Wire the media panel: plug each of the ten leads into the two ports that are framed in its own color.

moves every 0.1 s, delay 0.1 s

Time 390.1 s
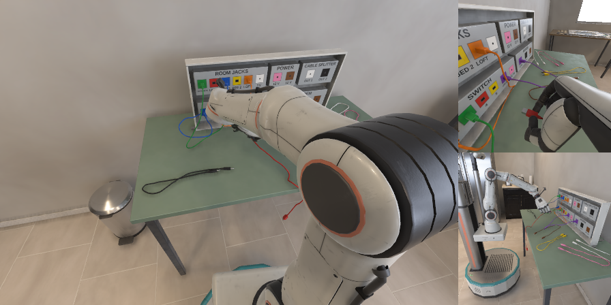C544 R515622409482585550597507523000t526551654i526581657m509564588r485561579l468560572e531533274

hold
R498499509499500500500
R496499519497500500500
R495500524497499499500
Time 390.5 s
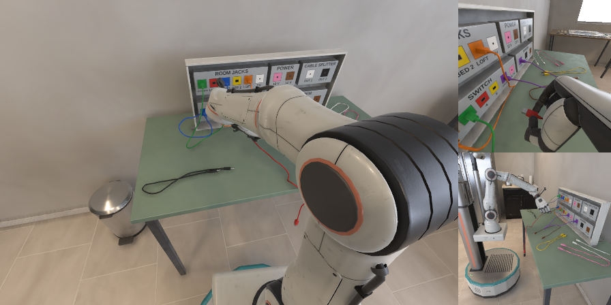C544 R514621411482585549597507523000t526551654i526581657m509564588r485561579l468560572e529534278

R495500524497499499500t502519490i504481489
R495499524t503523488i505478486
R495499524498500500500t502519490i504481489
R496499524498499500500t503523488i505478486
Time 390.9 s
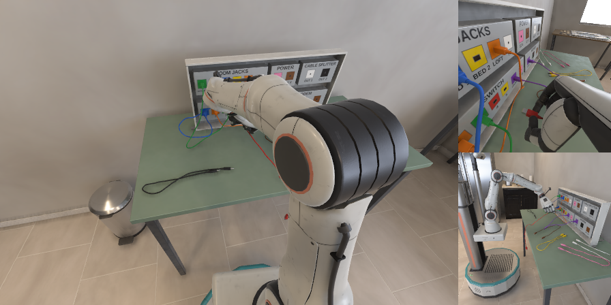C544 R512622422483588545597507524000t526551654i526580657m509564588r485561579l468560572e525537289

R495499524498499500500t502519490i504481489
R495499523498499499500t503523488i505478486
R496499522498499499500t502519490i504481489
R496499520498500500500t502523488i505477486
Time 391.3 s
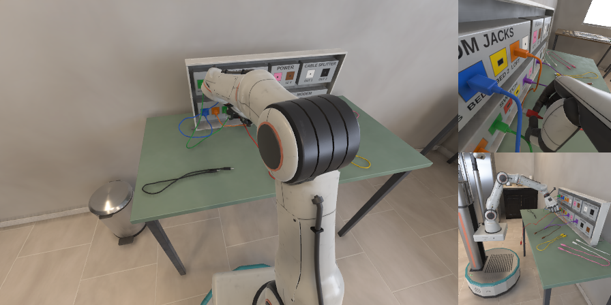C544 R509622432483590541597507524000t526551654i526581657m509564588r485561579l468560572e522542299

R497499517499500500500t501519490i504480488
R498499512t502523488i505477486
R499499507
R499499505t503519491i503480489m500501499r500501499l500500499
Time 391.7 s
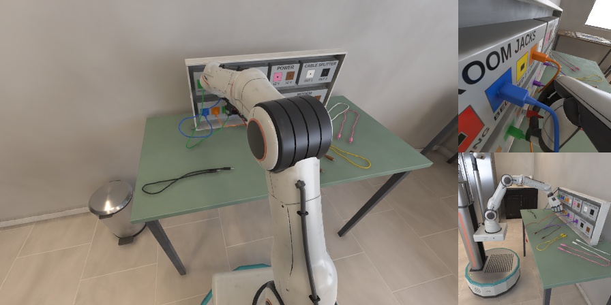C544 R508622439484591539597507524000t524551654i526581657m509564588r485561579l468560572e521545305

R500499503t502516493i503483491
R500499502500500500500t503516493r500500499l501500500
Rm500499501
Rt503518491i504481489l501500501
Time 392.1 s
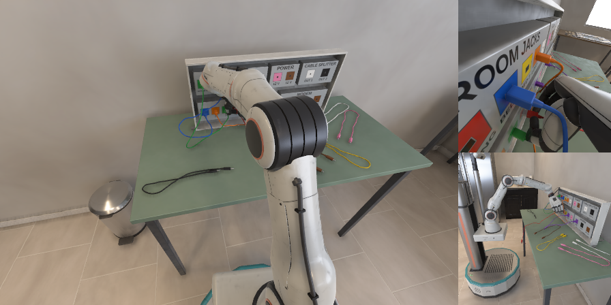C544 R507622440484591539597507524000t523551654i526581657m509565588r485562578l468560571e520546306

Rt504521489i505478487r500500501
Rt504524487i505475484
Rt505525487i506474484
R501499498t505528484i506472481
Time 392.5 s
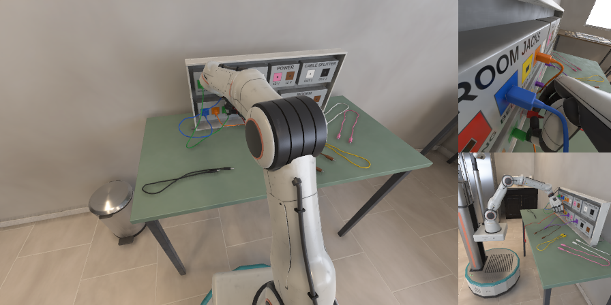C544 R507622440484591539597507524000t523551654i526581657m509564589r485562580l468560572e520546306

R501499497t506531482i507469478
R502499497t506530483i507470480r500500499
R503500498t505526486i506474483m500501498r500501497l500501498
R503500500t504522489i505477486m500501497
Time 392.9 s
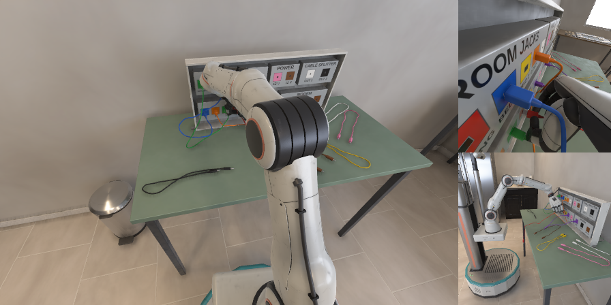C544 R508622440484591539597507524000t523551654i526580657m509564589r486562579l468560572e521545305

R501499502t504518491i504481489m500501497
R500499502t503516493i503483491m500501500l501500500
Rm500500502r500500501l501499501
Rt503517492i504482490l501499502
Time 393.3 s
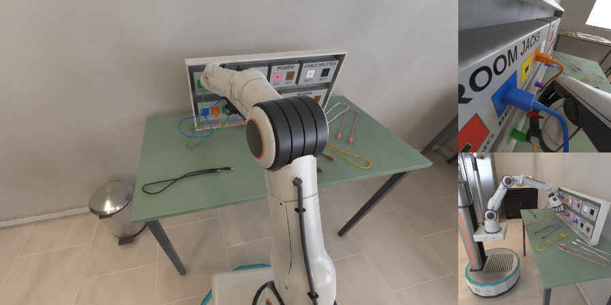C544 R508623440484591539597507524001t523551654i526580657m509565586r486562577l468561570e520545306

Rt503519490i504480488m500499502r500499501
Rt503516492i503483490
hold
Rt503518492i503482490
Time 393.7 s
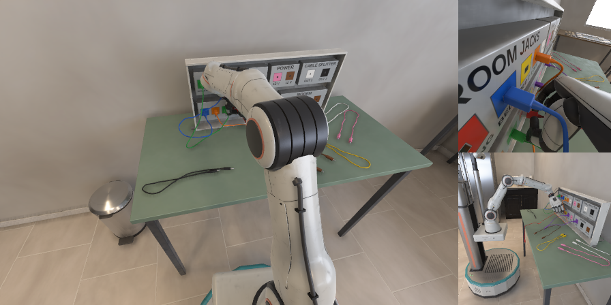C544 R508623440484591539597507524000t523551654i526580657m509564588r486561579l468560571e520545306

R501499498t503516493i503483491
R501498497
R502496498
R502494500
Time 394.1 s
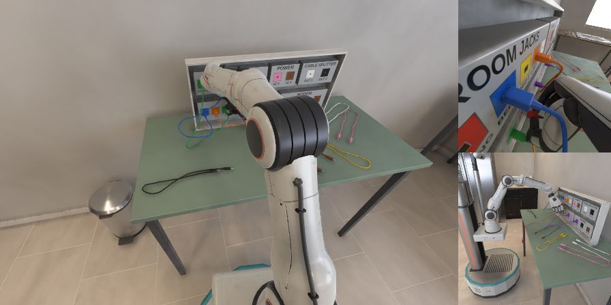C544 R508622440484591539597507524000t523551654i526580657m509564589r486561579l468560572e521545305

R501495502
R500497502
Rt504519491i504481489
R500499501t505522489i505477486
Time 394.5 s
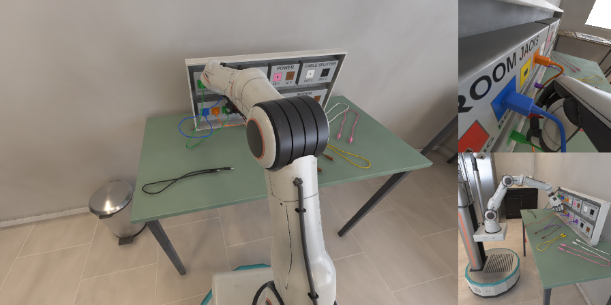C544 R509621441484591539597507524000t523551654i526580657m509564589r486561579l468560572e521545306

Rt506525486i506474483
Rt506529484i506472481
Rt507531482i507470479
Rt507533480i508468476
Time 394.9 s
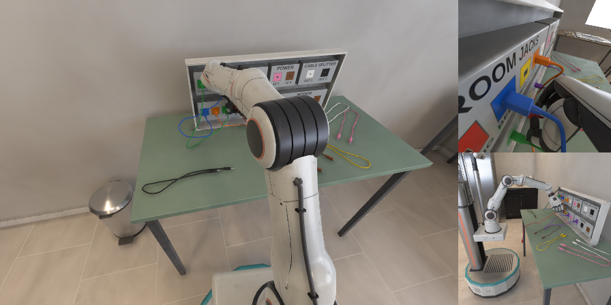C544 R509621441484590539597507524000t522551654i526580657m509564589r486561579l468560572e521545306

R500499499
R501499497i508467476
R503501497t507533480
R505503499t506531482i507469478
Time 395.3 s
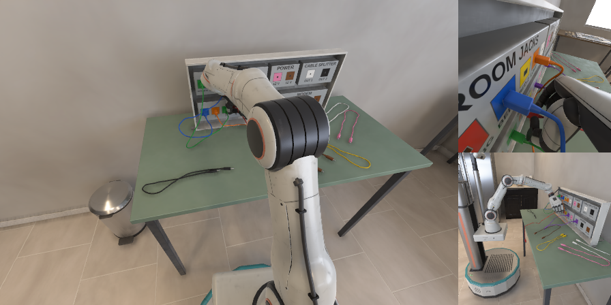C544 R509621440484590539597507524000t523552654i526580657m509564589r486561579l468560572e521545305

R505502501499500500500t506527485i506472482m500501498r499501498l500501499
R502501502t505523488i505476485m500501496r499501497l500501498
Rt504519491i504480488l500501498
Rt504517492i503482490m500500499r500501499l501500500
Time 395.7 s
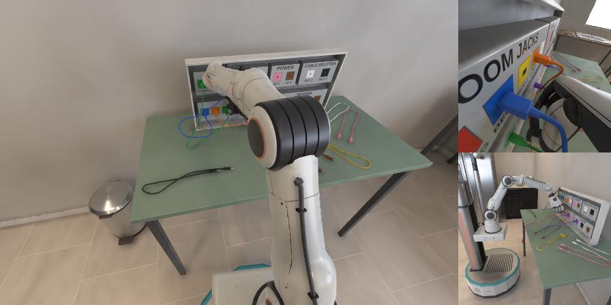C544 R510623441484591538597507524000t523551654i526580657m509565586r485562577l468561570e521545306

Rt504520490i504479488m500499502r500500501l501499501
Rt505524488i505476485m500499503r500500502l501499502
Rt505528485i506472482
Rt506529484i506472481m500500502
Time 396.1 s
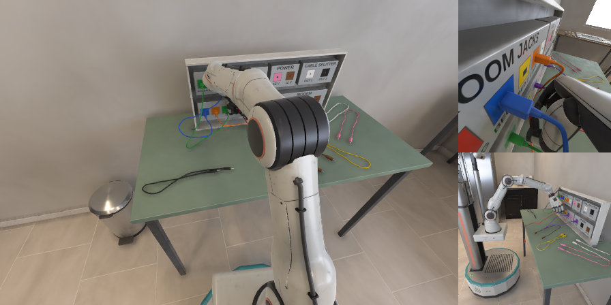C544 R510623441484591539597507524000t523551654i526580657m509564587r485562578l468560571e521545306

Rt507532481i507469478l501500501
R501499498t507533480i507467476
R500498497
R497495497t506531481i507469478
